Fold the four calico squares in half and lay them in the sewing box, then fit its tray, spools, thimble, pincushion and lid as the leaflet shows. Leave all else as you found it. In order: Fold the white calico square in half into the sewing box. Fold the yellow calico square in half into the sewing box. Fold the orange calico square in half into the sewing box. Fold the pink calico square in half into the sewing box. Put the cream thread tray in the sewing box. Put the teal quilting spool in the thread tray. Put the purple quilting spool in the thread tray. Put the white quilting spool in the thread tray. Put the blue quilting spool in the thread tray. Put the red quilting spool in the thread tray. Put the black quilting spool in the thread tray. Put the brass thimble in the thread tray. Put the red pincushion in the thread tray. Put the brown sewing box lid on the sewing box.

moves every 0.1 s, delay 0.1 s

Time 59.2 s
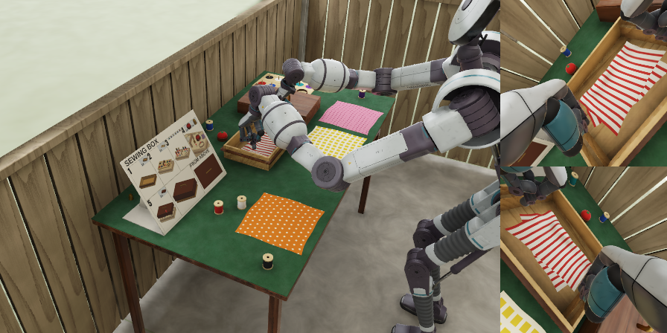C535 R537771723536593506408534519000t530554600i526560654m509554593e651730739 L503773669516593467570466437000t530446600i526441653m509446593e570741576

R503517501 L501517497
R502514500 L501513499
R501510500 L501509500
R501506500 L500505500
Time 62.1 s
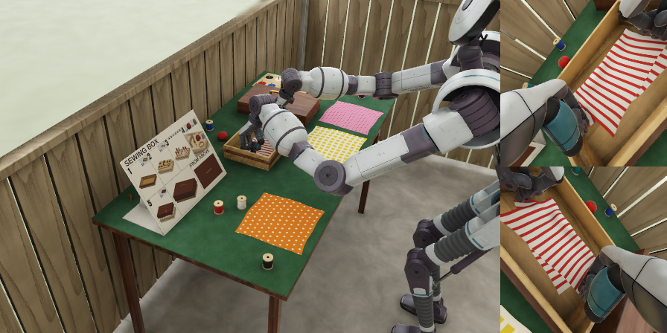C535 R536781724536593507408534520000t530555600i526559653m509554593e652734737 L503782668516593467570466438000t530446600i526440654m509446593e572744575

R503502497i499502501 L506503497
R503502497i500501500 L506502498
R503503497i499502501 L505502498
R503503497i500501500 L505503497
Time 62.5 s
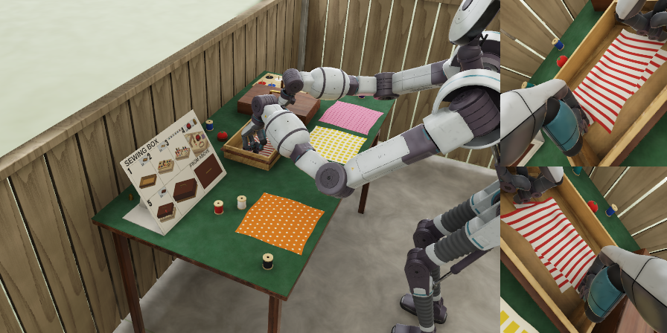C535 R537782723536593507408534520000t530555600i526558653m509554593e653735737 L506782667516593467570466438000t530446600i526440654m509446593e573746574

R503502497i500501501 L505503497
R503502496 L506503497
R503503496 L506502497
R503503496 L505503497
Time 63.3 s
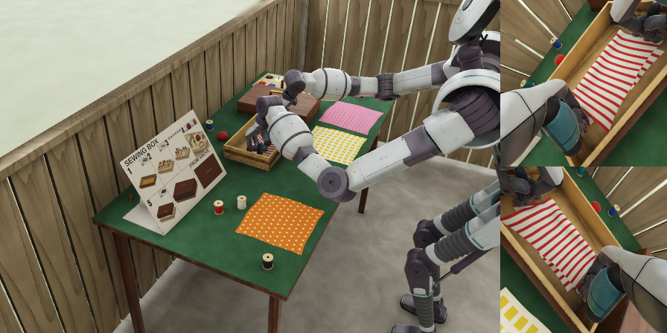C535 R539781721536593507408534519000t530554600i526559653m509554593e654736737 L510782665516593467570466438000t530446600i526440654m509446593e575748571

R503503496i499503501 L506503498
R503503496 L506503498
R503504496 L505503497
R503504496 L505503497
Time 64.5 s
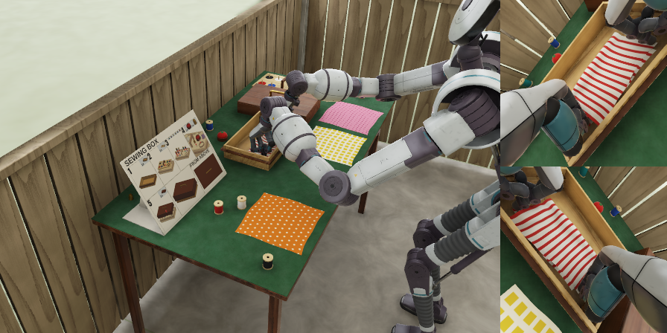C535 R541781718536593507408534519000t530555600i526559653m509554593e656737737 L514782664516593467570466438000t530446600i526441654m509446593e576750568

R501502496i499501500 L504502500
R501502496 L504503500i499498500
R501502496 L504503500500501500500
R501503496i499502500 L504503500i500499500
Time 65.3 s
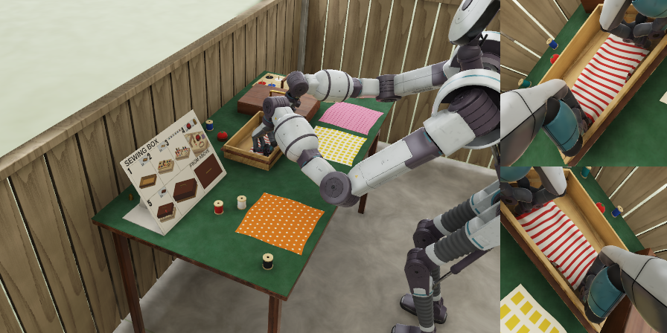C535 R542781716536593507408535519000t530554600i526559653m509554593e656737737 L517782664516593467570466437000t530446600i526440654m509446593e577751568

Li499496501
Lt500499500
L501502500i499496501
R500500499500501500500 L501499500
R500496498 L501495501
R499490498 L500489501i500498500
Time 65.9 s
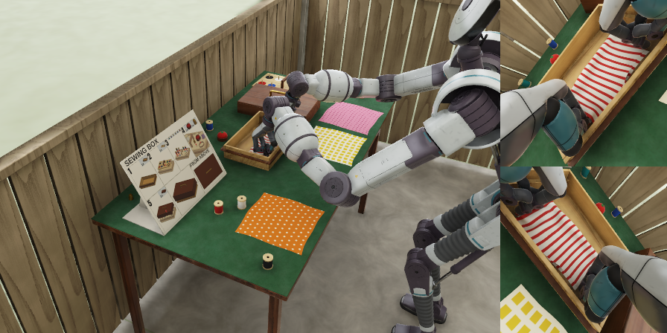C535 R542781716536593507408535519000t530554600i526561654m509554593e656737737 L517782664516593467570466437000t530445600i526439654m509446593e577751568

R498484500500500501500i500499500 L499484501500499500500i500501500
R496481501500502503500i500498499 L498481502502498501500
R495481502499504505500 L496481503504496502500i500501500
R494481504499504506500i500499500 L493481504505495503500
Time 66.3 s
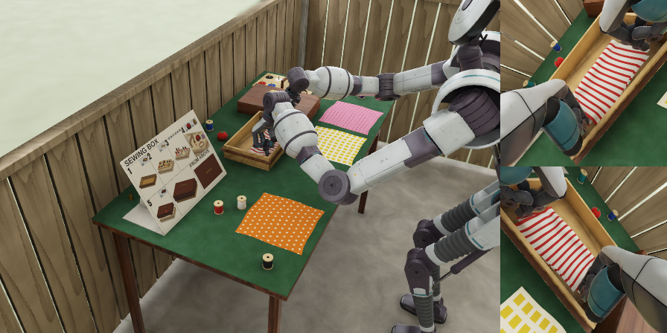C535 R541775716534594506408532521000t530555600i526561654m509554593e655736738 L517776665516594468571467438000t530445600i526439654m509446593e576749569

R492482506499504506500i500498500 L491482505506495503500
R490483508499505506500i500499500 L488483507506495503500
R488485510499505506500 L486485509506495503500
R488487510499505506500 L485487509506496503500
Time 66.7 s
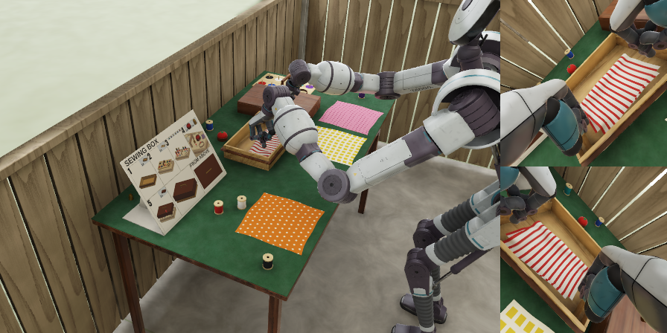C535 R537767718526597502407524526000t530554600i526560654m509554593e655735739 L513768667514596478577475441000t530445600i526440654m509446593e575748570

R489490508499504505500 L487490508505497502500
R493494506499502504500 L490494505503497502500
R495496504 L494496503
R498498502500501501500 L497498501
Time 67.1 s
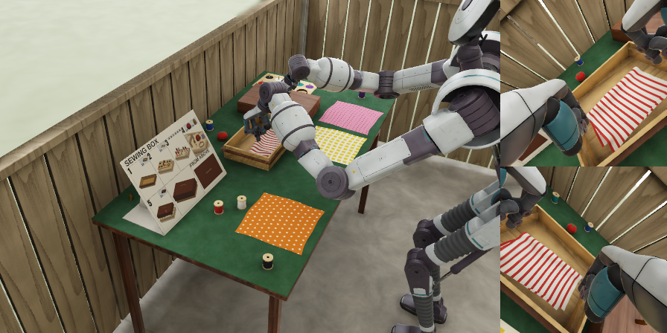C535 R533762722519598499407518531000t530554600i526560654m509554593e655734739 L507763671512598485580482444000t530445600i526440654m509446593e574747572

hold
hold
hold
hold
Lt500500508i499491503m500500505
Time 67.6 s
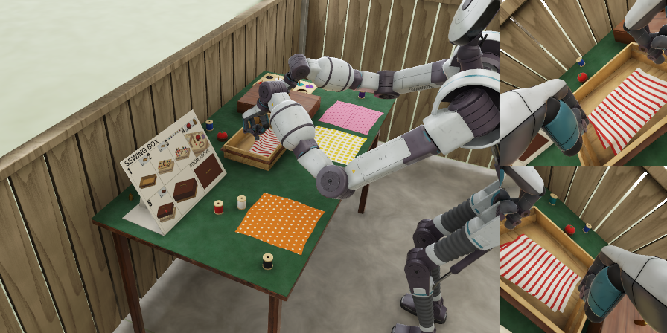C535 R532762722518598499407517532000t530554600i526560654m509554593e655734739 L506763672511598485581482444000t530445600i526440654m509446593e574747572

Lt497510535i497469505m499495525
Lt494539552i499451503m497467551
Lt493561540i503449499m497437552
Lt495553516i505459494m499435530
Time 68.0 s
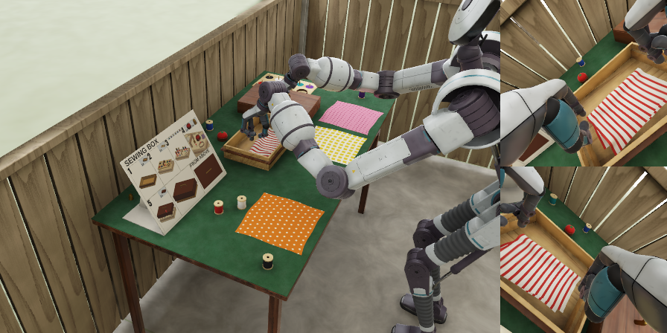C535 R532762722518598499407517532000t530554600i526560654m509554593e655734739 L506763672511598485581482444033t525468647i524403659m506427637e574747572

Lt498531500i505476495m501465508
Lt499513498m501483500
Lm500491500
hold
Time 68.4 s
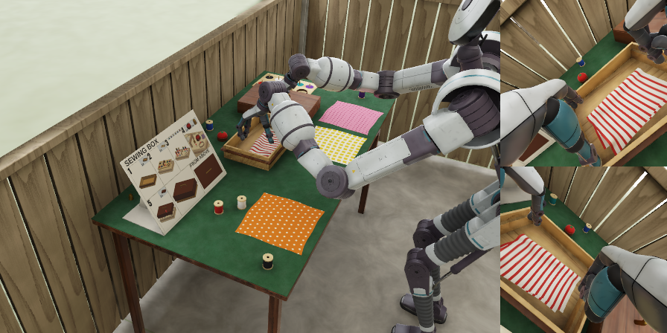C535 R532762722518598499407517532000t530554600i526560654m509554593e655734739 L506763672511598485581482444118t521512652i529373654m506374655e574747572

hold
Ri500501500
Rt499501507i499509503m500500505
Rt497490535i497531505m499505525
Rt494461552i499550503m497533551
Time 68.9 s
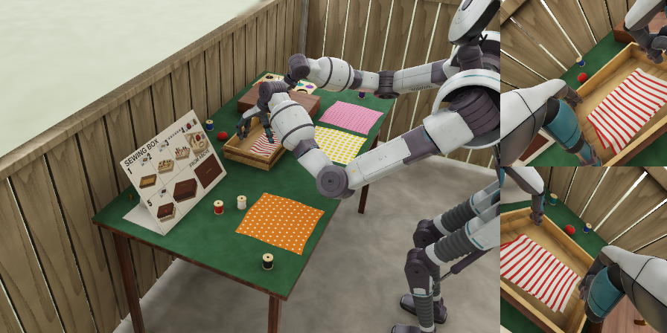C535 R532762722518598499407517532000t530555605i525565655m509554597e655734739 L506763672511598485581482444119t521513652i530373654m506369655e574747572

Rt493439541i503551499m497563552
Rt495447517i505542495m499565531
Rt498469500i505525495m501535508
Rt499488497m500517500
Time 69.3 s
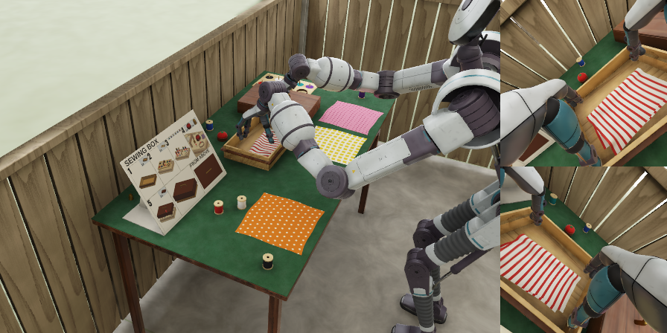C535 R532762722518598499407517532106t522494654i528622656m506619655e655734739 L506763672511598485581482444119t521513652i530373654m506369655e574747572

Rm500509499
Rt500497499
hold
hold
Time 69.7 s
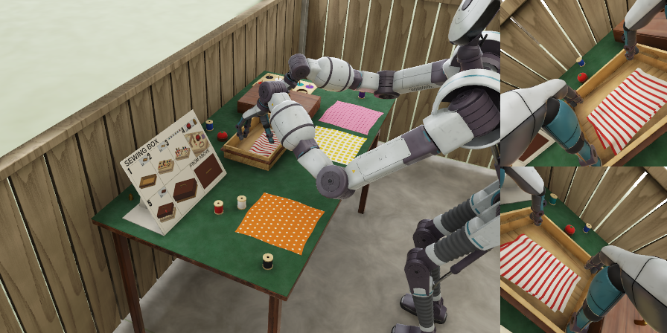C535 R532762722518598499407517532119t521486652i530630654m506630654e655734739 L506763672511598485581482444119t521513652i530373654m506369655e574747572

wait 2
R504500500t500508502i500498501m500497501 L504500501501499500500t500494501i500501500m500502499
R508500500500501501500t500511501i500495501m500493500 L509499501t500490501i500505500m500506499
R515499500500502502500t500513501i500492501m500491500 L516499501501499501500t500489501i500507500m500509500
R521498501500502502500t500511500i500491500m500490500e520503511 L521498502502498502500t500490500i500506498m500510500
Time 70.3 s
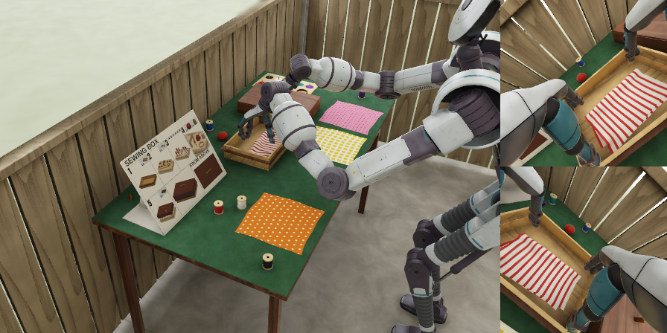C535 R534762722517599499407516533109t522495653i530625655m506625654e656734740 L509763672511598486581483444108t522505653i529380656m506374654e575748572

R525498501500502502500t500510500i500490500m500490500 L526499502502497501500t500490500i501504498m500510500
R527498501500502502500t500510500i500490500m500489500 L529498502502497501500t500489500i501505499m500510500
R528499500500503502500t500511500i500490500m500489500 L529499503502497501500t500489500i500507500m500511500
R528499500499503502500t500511500i500490500m500489500 L529499503501497501500t500489500i500510500m500511500e509509496
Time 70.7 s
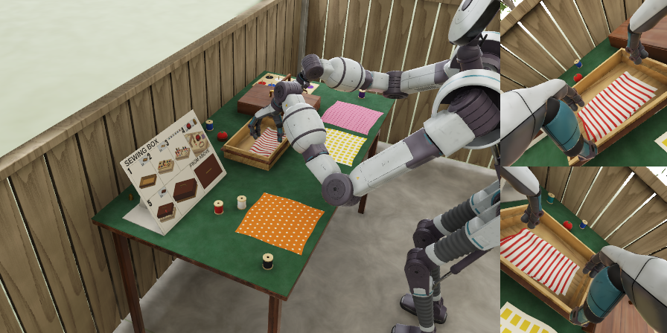C535 R545761723513599499408512536083t522508653i530612655m506612654e667737744 L520762673509599491584488447085t522492653i530387654m506387654e579753570

R528500500499503502500t500511500i500490500m500489500 L529500503501497501500t500490500i500510500m500511500
R528500500500503502500t500510500i500490500m500490500 L529499503502497501500t500490500i500510500m500510500
R528500500500503502500t500508500i500489500m500490500 L529500503502497501500t500492500i500510500m500510500
R527499501500503502500t500508500i500489500m500489500 L529499502502497501500t500492500i500511500m500511500
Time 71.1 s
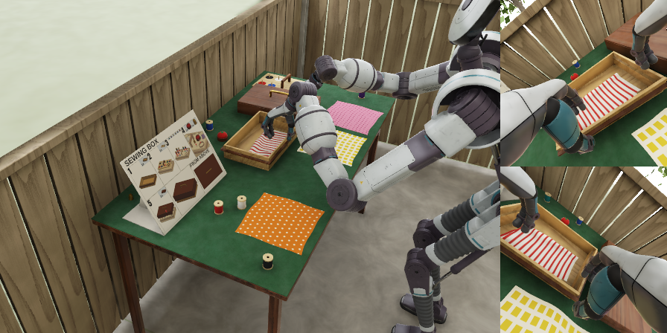C535 R557761722509600498409509541056t522522653i529598655m506598654e679739748 L533762674507600494587491451058t522479653i530400654m506401654e584758568

R527500500500502502500t500498500i500499500m500499500 L529500503502497501500t500493500i500511500m500510500
R527501499500502502500t500508499i500494499m500497500 L529501503502498501500t500498500i500505500m500504500
R527500500500502502500t500499500i500497500 L528501503501498501500t500498500i500504500m500503500
R527501500500502501500t500503500i500495500m500495500e528496508 L528501503501499501500t500496499i500503500
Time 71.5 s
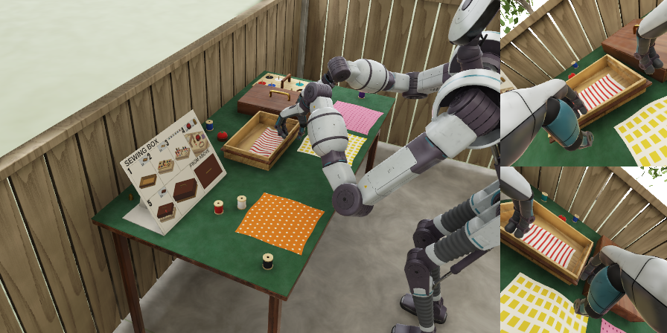C535 R569761722505600498410505544043t522528653i529590654m506592654e692740751 L546762676505600498589495454042t522473653i530411654m506411654e589763568

R528503500500501501500t500507499i500495499m500497499 L529503503500499501500t499500500i500501500m500501500
R528505500t501521495i500488497m500494498 L530505503500500501500t500497500i500502500m500501500
R529508500500500500500t500499500i500501500m500499500 L530507504500500501500t500501500i500500501
R528509500500500501500i500504501 L530509505500500501500i500500501
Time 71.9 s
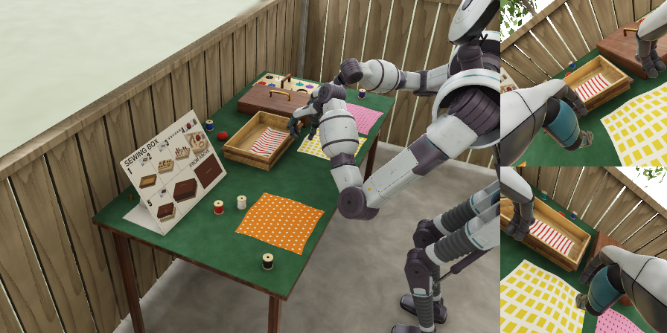C535 R581762722503600499411503545022t522540651i529581653m506586653e705739754 L558763677503600499589497455037t521470653i530413655m506413654e595767568

R528511500500500501500 L529511504500500501500t500501500i500499500e511509498
R527512500500501501500 L528512503500501501500i500500499m500499500
R525514499501500501500 L526514502501501501500
R524515498501500501500 L525514501501500501500
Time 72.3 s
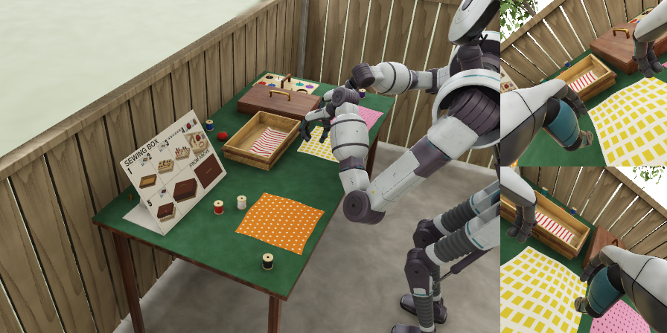C535 R593767722501600499411501546037t522529653i529586654m506587654e719737755 L571768679501600500589499455038t521471653i530413655m506413654e600771568

R522516497 L522516499500500501500
R519517498 L519517499
R515518498500500500500 L515519498
R511518498 L510518498500500500500
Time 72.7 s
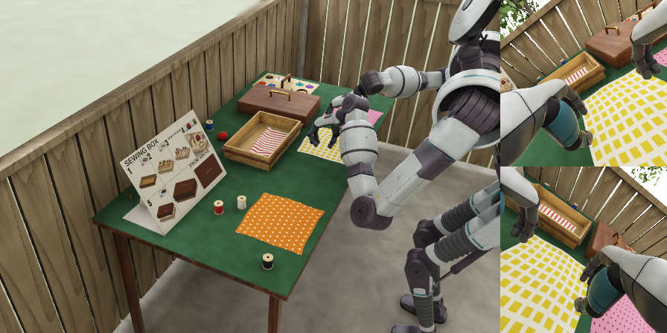C535 R602774721500600500411500546038t522529653i529586654m506587654e730735755 L580775678500600501589501455038t521471653i530413654m506412654e607775565

R506513498e508498500 L507514499e505503492
R504508499 L504508499
R501504500 L501503500
hold
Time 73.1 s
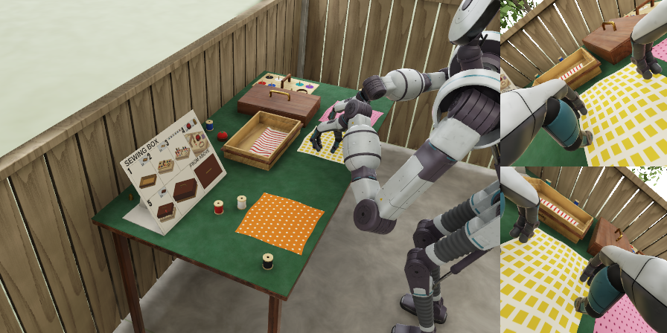C535 R605779721500600500411500546038t522529653i529586654m506587654e734734755 L582780678500600501589501455038t521471653i530413654m506412654e609777562

R500500500 L500500500
hold
L500501500
R500504500 L500504500
R500507501 L500507500
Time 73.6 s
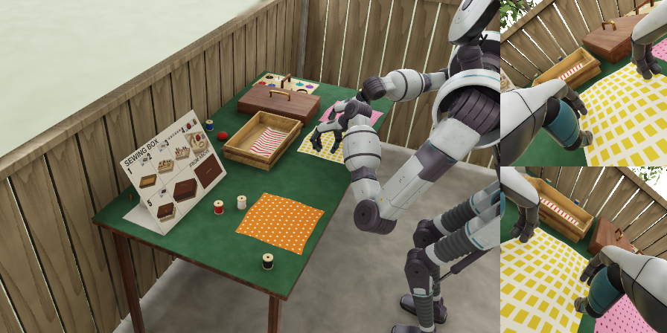C535 R605779721500600500411499546038t522529653i529586654m506587654e735734755 L582780678500600501589501455038t521471653i530413654m506412654e610777562

R500509500 L500509500
R500509500 L500508500
R500507500 L500506500
R500504500 L500504500
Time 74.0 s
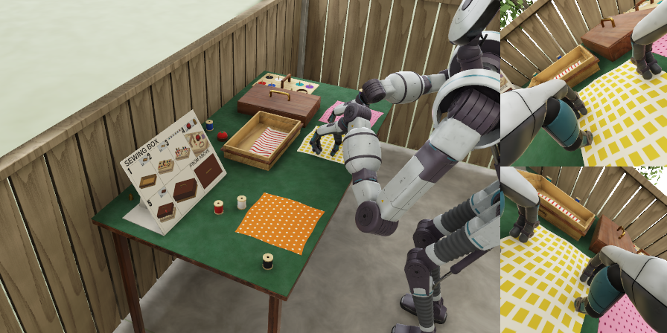C535 R605783721500600500411500546038t522529653i529586654m506587654e735735754 L582784678500600501589500455038t521471653i530413654m506412654e611778561

R500503500 L500504500
R500504500i501501501 L500504500
L500505500
hold
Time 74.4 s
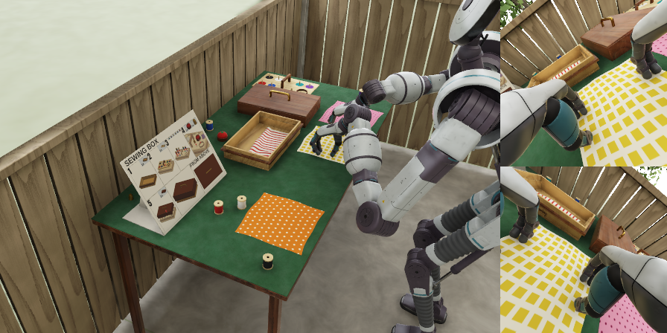C535 R605783721499600501411499546037t522529653i530586654m506587654e735735754 L583784678500600501589500455038t521471653i530413654m506412654e611778560

L499504500
Rt499500501i500502501 Lm500501500
Lt500501501
Ri500503500 L499503500
Rt499500500 Lt500502501m499501501
hold
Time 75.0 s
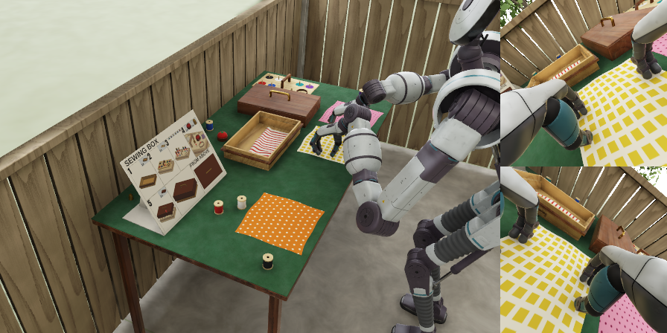C535 R605783721499600500411499546037t521529654i530587655m506587654e735735754 L583784678500600501589500455037t521470653i530413654m506413654e611778560

R500504500 Lm500499500
Lt500502500m500499500
Rt500499500
hold
L500504500500500500500
Lt500502500
Rt500501500i500500501m500499500 Lt500499500i500501500m500502500
Rt500505500i500496500m500496500 Lt500496500i500504500m500505500
Ri500495500
